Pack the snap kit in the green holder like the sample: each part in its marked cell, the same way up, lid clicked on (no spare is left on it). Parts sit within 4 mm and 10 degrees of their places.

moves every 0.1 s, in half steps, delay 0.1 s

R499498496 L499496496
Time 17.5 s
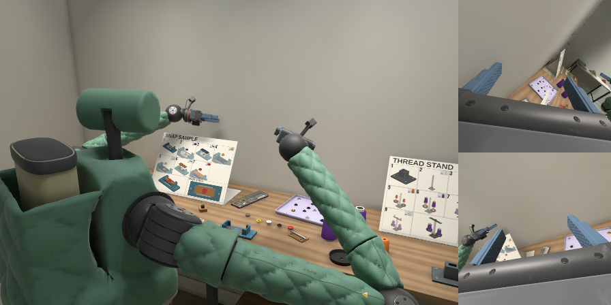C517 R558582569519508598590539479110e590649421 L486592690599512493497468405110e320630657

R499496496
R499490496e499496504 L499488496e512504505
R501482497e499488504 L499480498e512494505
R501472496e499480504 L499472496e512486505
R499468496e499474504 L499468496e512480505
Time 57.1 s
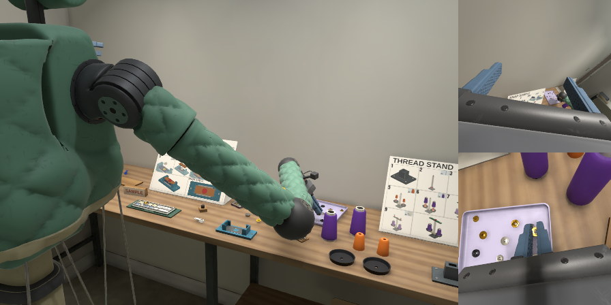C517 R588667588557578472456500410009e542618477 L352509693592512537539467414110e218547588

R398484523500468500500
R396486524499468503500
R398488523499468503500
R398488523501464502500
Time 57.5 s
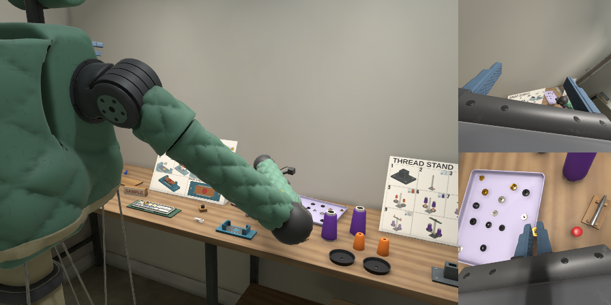C517 R565663593561578486478500403009e540620474 L352509693592512537539467414110e218547588

R396490524501464502500
R399492522501464502500
R400492524500464500500
R404494522500464500500
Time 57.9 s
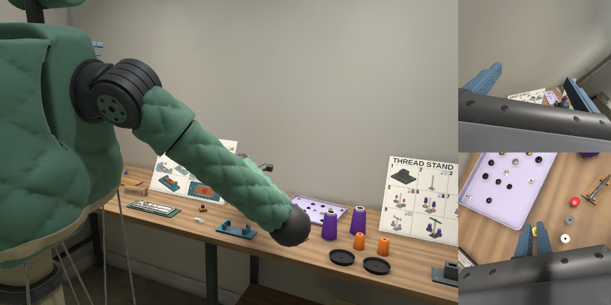C517 R543661599562578503504500400009e539621474 L352509693592512537539467414110e218547589

R404494522499464503500
R404494522499464503500
R406494521501464502500e484514521
R406496521501464502500e484516521
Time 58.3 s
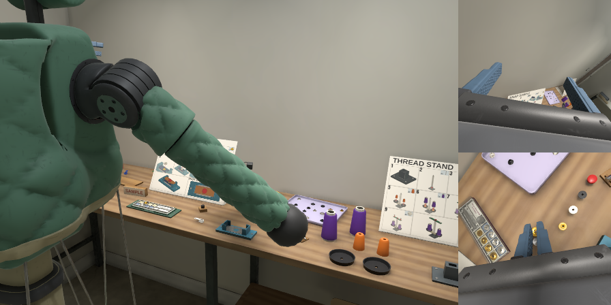C517 R521660604559579519530500405009e538622477 L352509693592512537539467414110e218547589

R404496522500462500500e485512525
R404496522500462500500
R406496521501464502500
R404498522501464502500
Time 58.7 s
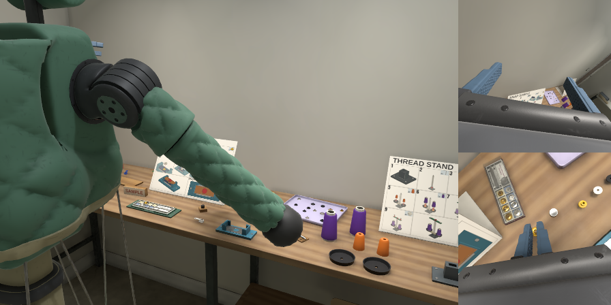C517 R501660609552579534555499416009e535624481 L352509693592512537539467414110e218547589

R401498521501464502500
R401498521498464501500
R399498522498462501500
R398500523501462502500
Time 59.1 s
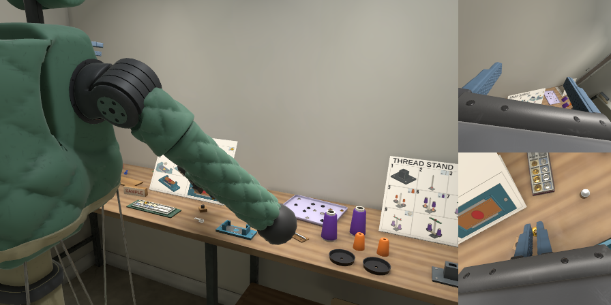C517 R480660614541579546575500434009e532626487 L352509693592512537539467414110e218547589

R397500521501464502500e472516542
R392500522501464502500e467516547
R394504521498464501500e467512550
R395506522498464501500
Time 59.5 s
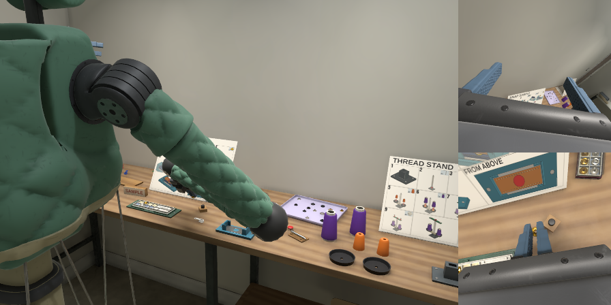C517 R457660619527579555590500456009e527629495 L352509693592512537539467414110e218547589

R392506522501466502500
R394508521501468502500
R394512521500470500500
R397512521500472500500e449514555
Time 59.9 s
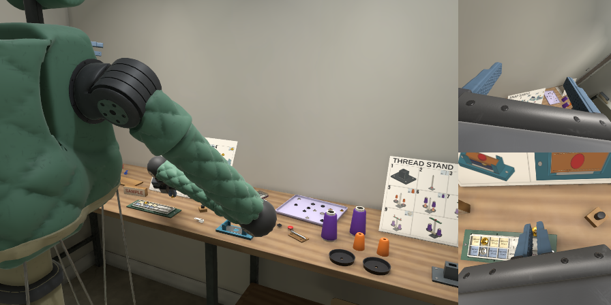C517 R434663625512579560598500481009e519631506 L352509693592512537539467414110e218547589

R402516518498474501500
R416518515498480501500
R445524509501488502500
R472530503
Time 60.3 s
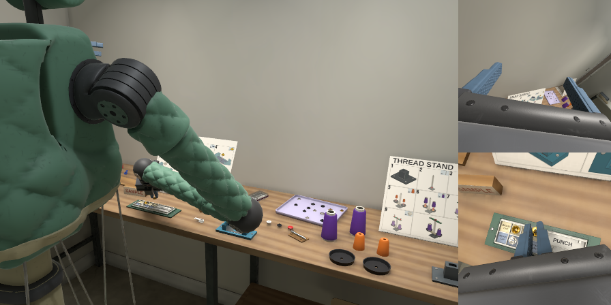C517 R413667629501580560600500499009e510633516 L352509693592512537539467414110e218547589

R491528501
R499520498
hold
R501502497
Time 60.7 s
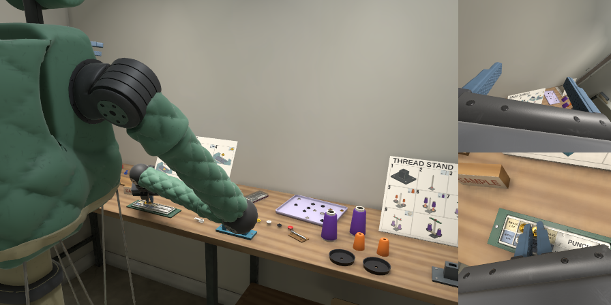C517 R410673630499580560600500501009e507635516 L352509693592512537539468414110e218547589

hold
hold
R501498497500500500511
hold
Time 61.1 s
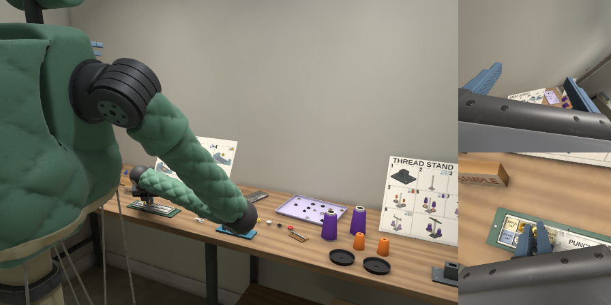C517 R409673630499580560600500501009e507635516 L352509693592512537539467414110e218547589

hold
hold
R503494498
R509474495
R519456489
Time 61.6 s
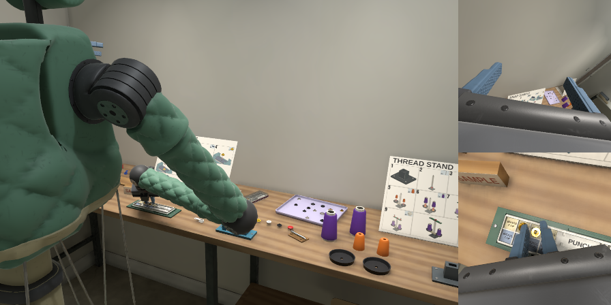C517 R410673630499580560600500501020e507635516 L352509693592512537539467414110e218547589

R549454476500504500500e534486482
R582462461500506500500e555482459
R601472450500508500500e566476443
R603478451500510500500e567472440
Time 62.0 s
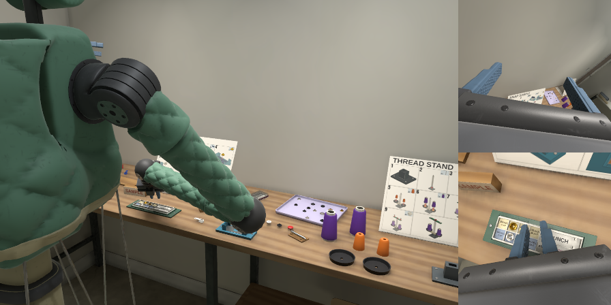C517 R419665625501580560600500498020e515632511 L352509693592512537539467414110e218547589

R605484454500510500500e564470439
R605486461500510500500
R609486468500510500500
R613488475500510500500
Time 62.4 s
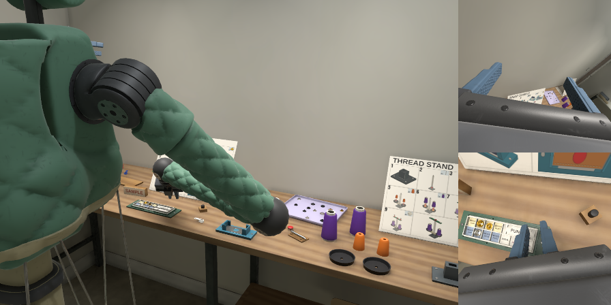C517 R442661616505580560600500491020e530625496 L352509693592512537539468414110e218547589

R613490482500512500500
R613492487500512500500
R616492492500512500500e539462456
R615494495500512500500
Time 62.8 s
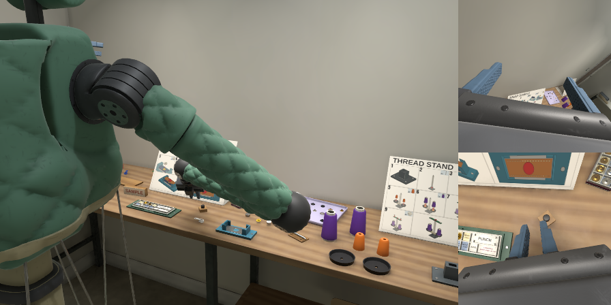C517 R465660612510580559599500483020e543615484 L352509693592512537539467414110e218547589

R616496499500512500500
R613498503500512500500
R617498505499514498500
R613498507500514500500
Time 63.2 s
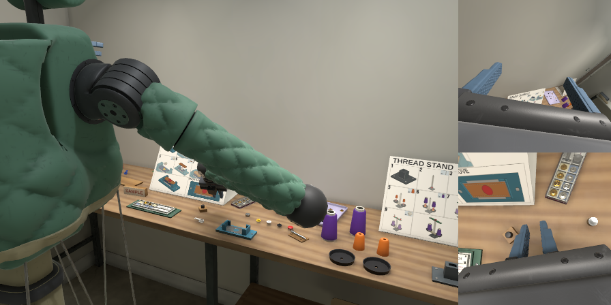C517 R490659612515580558597501475020e551606475 L352509693592512537539467414110e218547589

R616498511502512499500
R615498514502512499500
R610500517500512500500
R611502518500512500500
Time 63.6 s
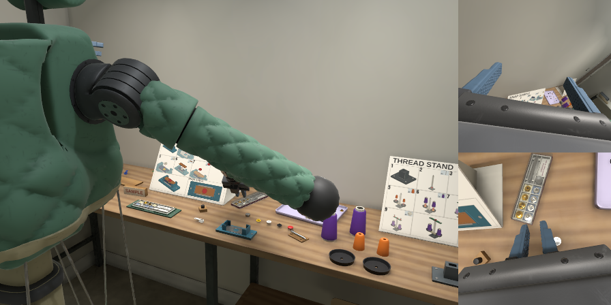C517 R514659615520580557594500466020e556599470 L352509693592512537539467414110e218547589

R612502525500512500500
R610504528500512500500e501498518
R610506533500512500500
R606508538500512500500
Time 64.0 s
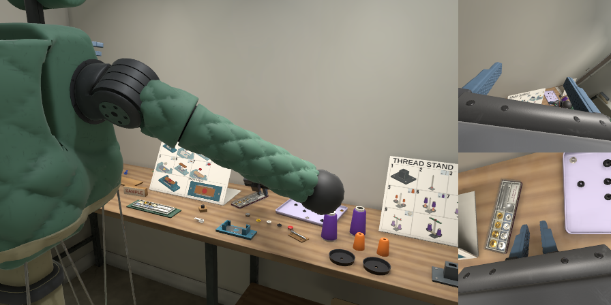C517 R538660621525580554591500458020e558595471 L352509693592512537539467414110e218547589

R603508549500510500500
R597512554500510500500
R593514559502510499500
R591516560501508497500
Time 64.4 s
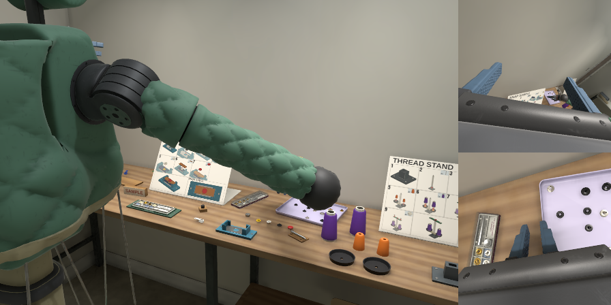C517 R560663631529581552587501451020e558595478 L352509693592512537539467414110e218547589

R578516554499508498500
R565516543500506500500
R543520530
R525522515
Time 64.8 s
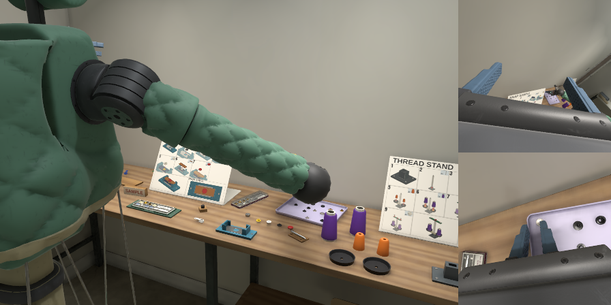C517 R577667643532581550584500446020e554596491 L353509693592512537539467414110e218547588

R508514505
R503504498
hold
R501498497
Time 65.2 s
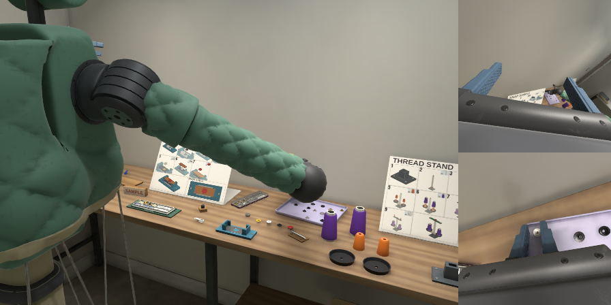C517 R580671645532580550584500446020e553597494 L352509693592512537539468414110e218547588

R501500497500500500495
R501510497
R501520497
R499520498
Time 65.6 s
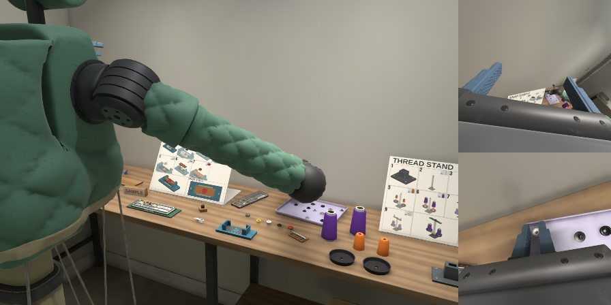C517 R581673645532580550584500446015e553598494 L352509693592512537539467414110e218547588

R499514498
R499506498
R501500497500502500500
hold
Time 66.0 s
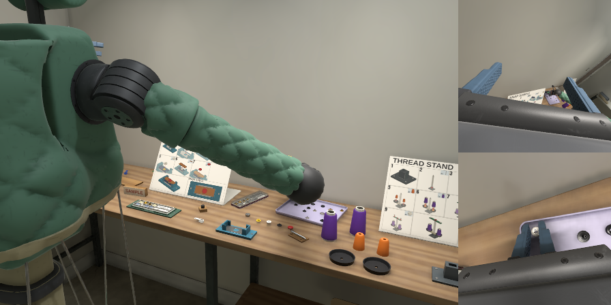C517 R580676645532580550584500446015e552599495 L352509693592512537539467414110e218547588

hold
R501498497502500499485
hold
R501498497500500500500
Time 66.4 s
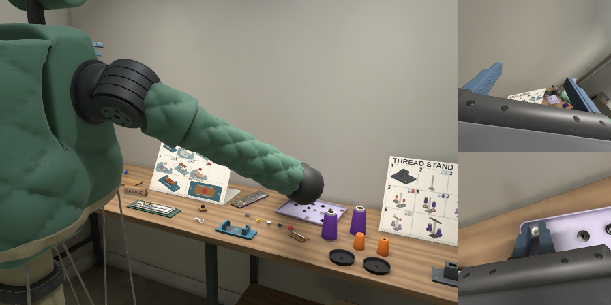C517 R580676645533580550584500445013e552600495 L352509693592512537539467414110e218547588

hold
R501496497
R501486497
R501476497
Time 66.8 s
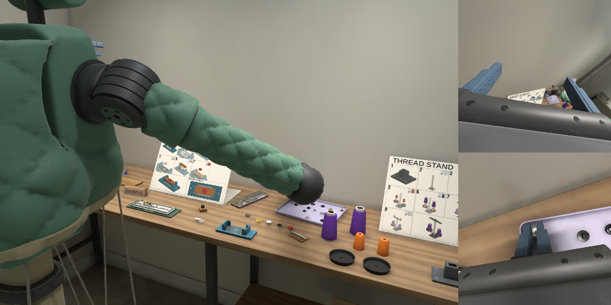C517 R580675645533580550584500445009e552599495 L352509693592512537539467414110e218547588

R499468498
R499470498
R501480497
hold
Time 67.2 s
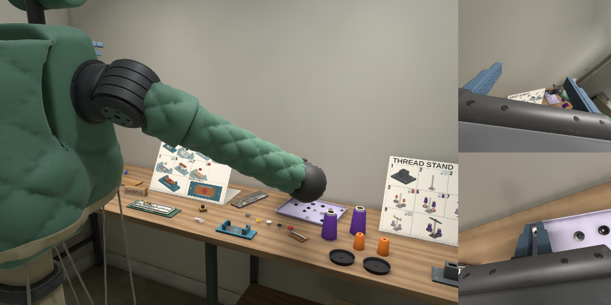C517 R580670645533580550584500445009e553597494 L352509693592512537539468414110e218547588

hold
hold
R480490489500498500500
R457480479500496500500
R432470468500494500500
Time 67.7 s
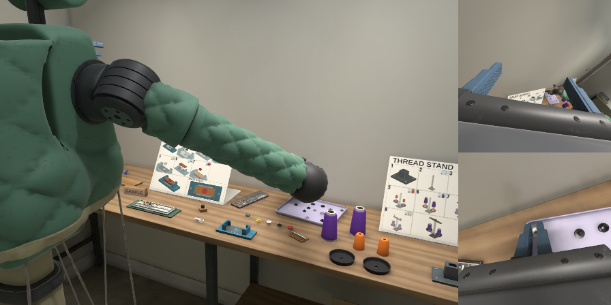C517 R577669644533580550584500446009e554597493 L353509693592512537539467414110e218547588

R415466462500494500500
R406464458500492500500
R405466461499492503500
R402468463498492501500
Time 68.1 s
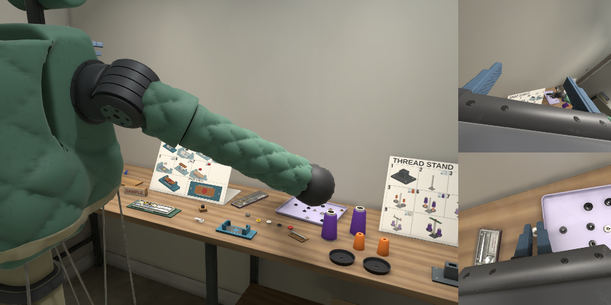C517 R559662636530580552587500450009e556596485 L352509693592512537539468414110e218547588

R399474467498490501500e494512490
R396476469498490501500
R398478472501490502500
R396484473501490502500
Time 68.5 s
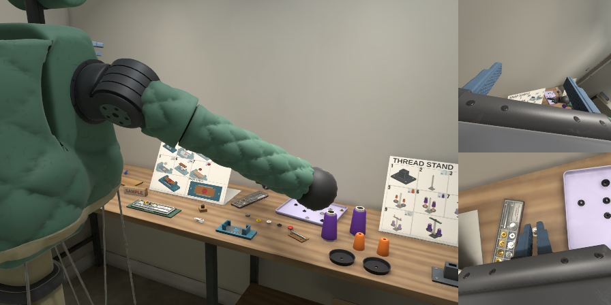C517 R537656630526581553590499456009e556597480 L352509693592512537539467414110e218547588

R395486476498490501500
R393486480498490501500
R394490481500490500500
R392494482500488500500
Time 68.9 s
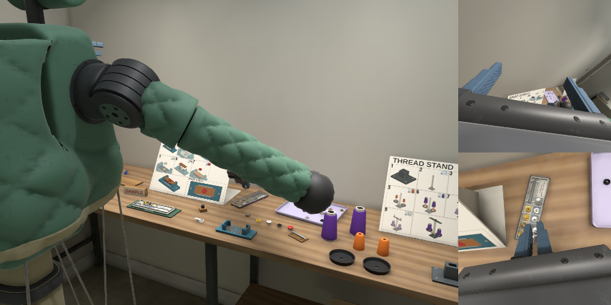C517 R515654625522581554593500463009e555599480 L352509693592512537539467414110e218547589

R390494483498488501500
R393494484498490501500
R393496484500490500500
R392498487501488502500e463540536
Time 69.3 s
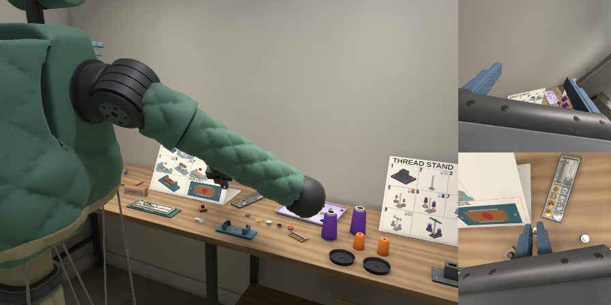C517 R491653622518581555595499470009e551605485 L352509693592512537539467414110e218547589

R390500486499488503500
R389500489498490501500
R394502493500490500500
R394506493500490500500
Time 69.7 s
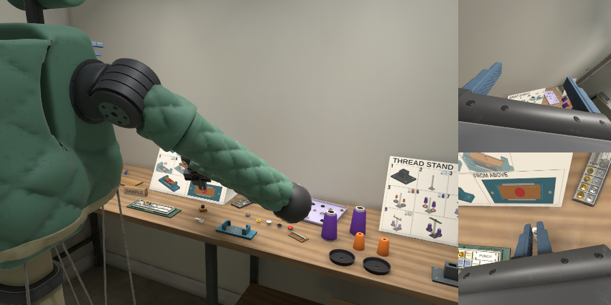C517 R467653620513582556598500478009e543612492 L352509693592512537539468414110e218547589

R392508494498490501500
R392510498500490500500
R392514501500490500500e436542554
R394518505500492500500e433542551
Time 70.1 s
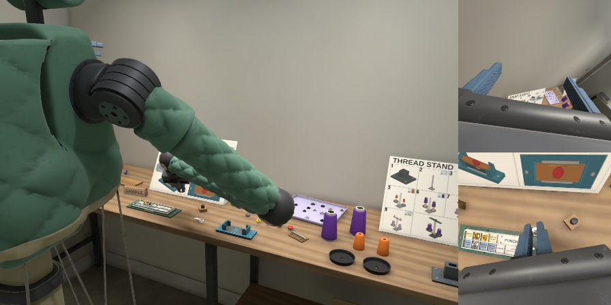C517 R444656620509582557599500485009e533620502 L352509693592512537539467414110e218547589

R397524507498492501500e431538552
R395528511500492500500e428536552
R400532512500492500500e427534550
R409530512501492502500e432530542
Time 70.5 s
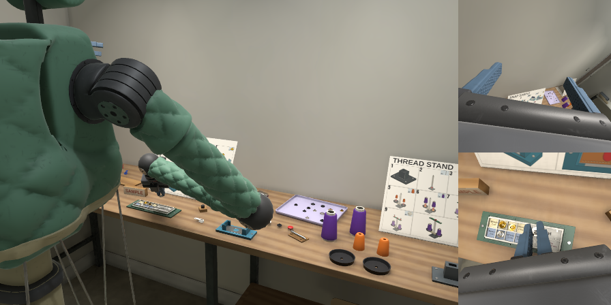C517 R422662622506582557600499491009e519629512 L352509693592512537539467414110e218547589

R422532509
R449534504500496500500
R473534502
R493528500
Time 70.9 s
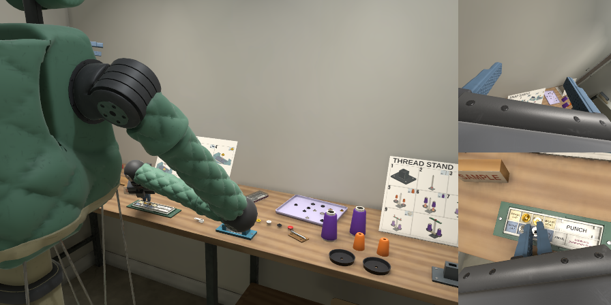C517 R407669625503582557600499495009e507634518 L352509693592512537539467414110e218547589

R501520497
R501510497
hold
R501498497
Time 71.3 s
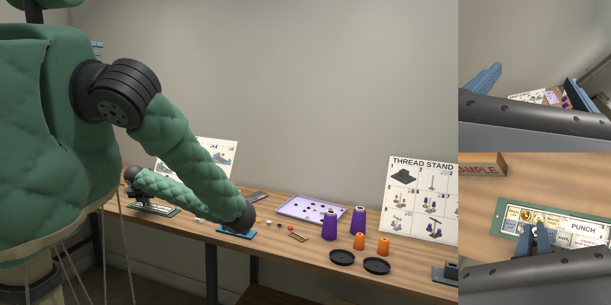C517 R407673625503582557600500495009e506635517 L352509693592512537539468414110e218547589

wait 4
R501496497
hold
hold
R502496499
hold
R501496497500500500511
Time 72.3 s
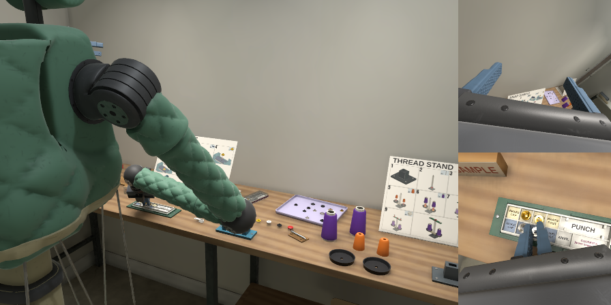C517 R407673625503582557600500495009e506635517 L352509693592512537539467414110e218547589

R501498497
hold
hold
R505484497
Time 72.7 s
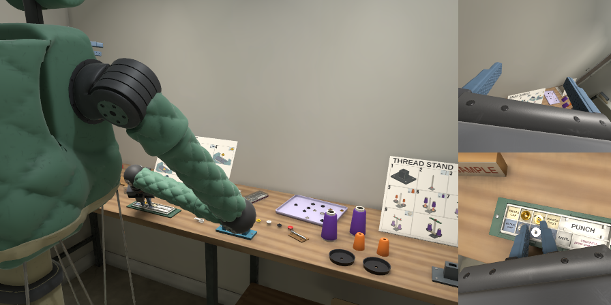C517 R407673625503582557600500495020e506635518 L352509693592512537539467414110e218547589

R510464497501502502500
R535454496501508502500
R573460494500514500500
R601470494502520499500e543484470
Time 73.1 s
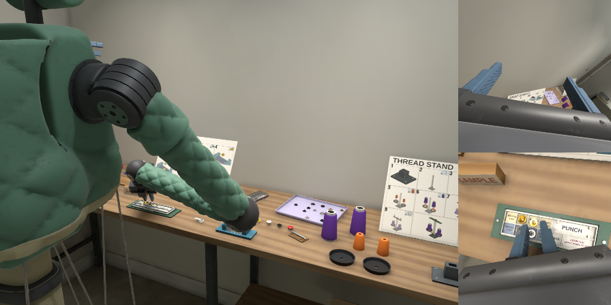C517 R412667624505582557600500491020e508633517 L352509693592512537539467414110e218547589

R613476491502524499500e545486462
R615482490502526499500e542486461
R614482493502526499500
R610484493502526499500
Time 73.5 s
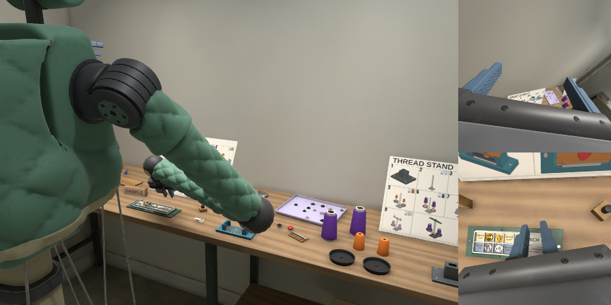C517 R436662623515582556597500474020e519630509 L353509693592512537539468414110e218547589

R612488492502528499500
R615490490502530499500
R611490491502530499500
R615490490502532499500e522490471
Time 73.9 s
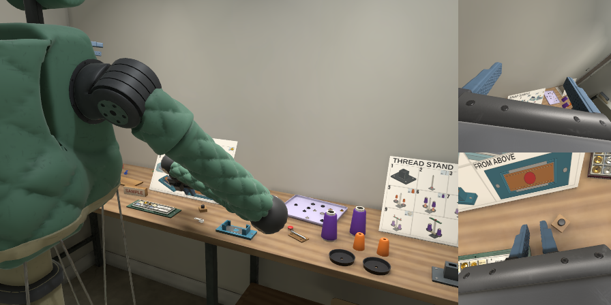C517 R459660622526581552589500455020e528626500 L352509693592512537539467414110e218547589

R613492491502534499500
R616494492502534499500
R613494491501534497500
R611496491501534497500
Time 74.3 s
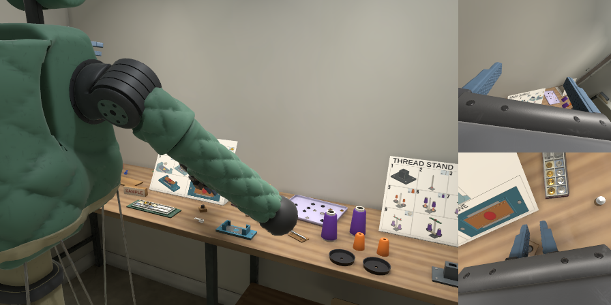C517 R484659620539580545576500434020e534623493 L352509693592512537539468414110e218547589

R612496490501534497500
R613496491502534499500
R615496490502534499500
R611496491501534497500
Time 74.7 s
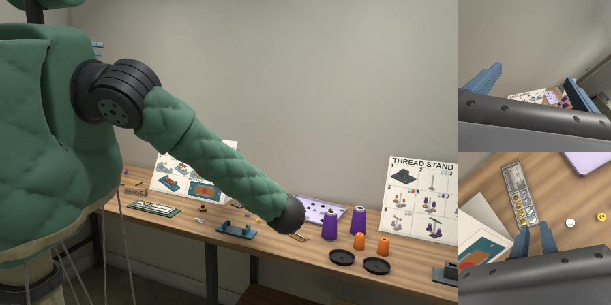C517 R508659619550580534557500418020e538619488 L352509693592512537539467414110e218547589

R612496490501536497500
R611498491501534497500e502498503
R615498490501534497500
R612500490501534497500
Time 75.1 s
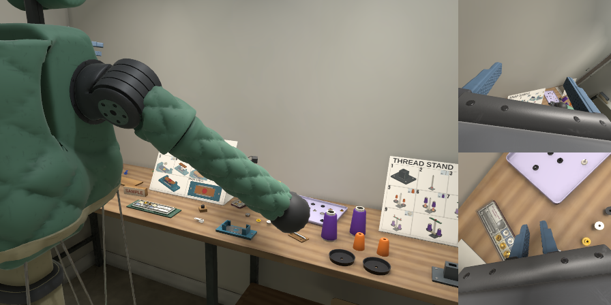C517 R532659617558579521534500406020e541617486 L352509693592512537539467414110e218547589

R612498490501534497500
R612502490501534497500
R611502491501532497500
R611502491501532497500
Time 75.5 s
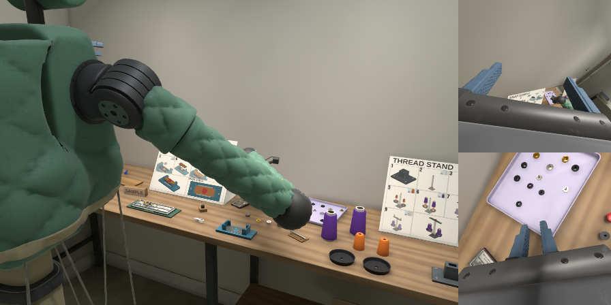C517 R556660616562578505509500400020e542615487 L352509693592512537539467414110e218547589

R611502491501532497500
R610504489501530497500
R608506490501528497500
R609506492501528497500
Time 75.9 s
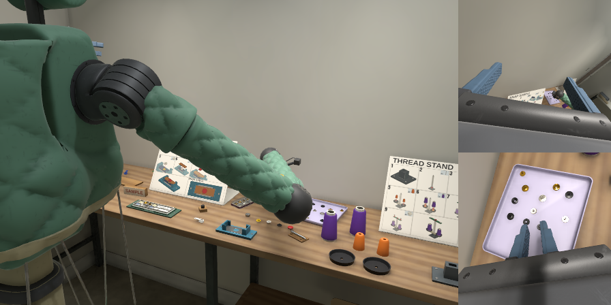C517 R580661614563577491486500401020e543613491 L352509693592512537539467414110e218547589

R608510490499526498500
R611510491499524498500
R606514491501522497500
R603514493501522497500
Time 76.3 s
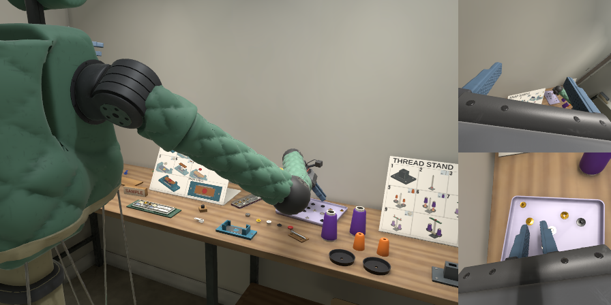C517 R603664613561576478467499405020e543609499 L353509693592512537539467414110e218547588

R588514492502518499500
R566516494502512499500
R541522495
R520518498
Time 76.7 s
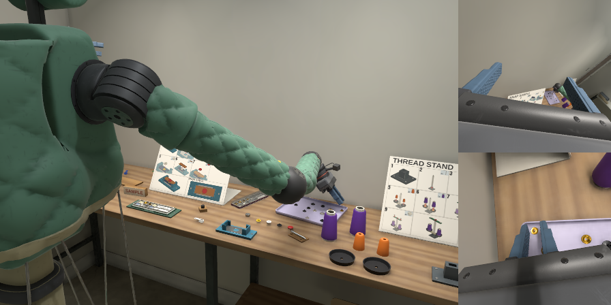C517 R620668611558576471456500410020e542606509 L353509693592512537539467414110e218547588

R506508499
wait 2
R501498497500500500500
R501500497
R502512499
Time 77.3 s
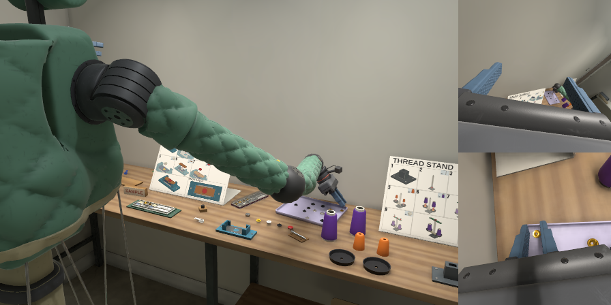C517 R622670611559576472456500410020e542605511 L352509693592512537539468414110e218547588

R502522499
R500522500
R501516497
R501508497
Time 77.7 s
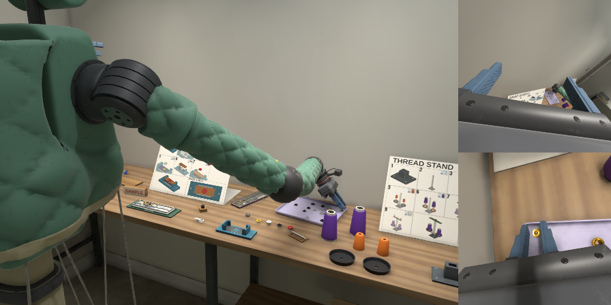C517 R622674612559576471456500410020e540606513 L352509693592512537539467414110e218547588

hold
hold
hold
hold
hold
